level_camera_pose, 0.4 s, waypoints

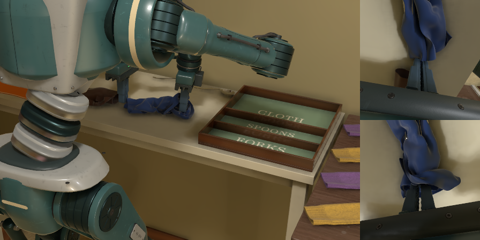R 17 694 1407, -9 100 3, 18 -1 98, 6. L -161 691 1453, -1 100 -1, -43 -1 -90, 2. Base. Camera 719, 0 46 89, 100 -1 0
R504673602491600503518499598006 L460673613499600499457499410002 B500500500

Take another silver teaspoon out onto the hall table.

R505672602490600503518499598005 L460673613499600499457499410000
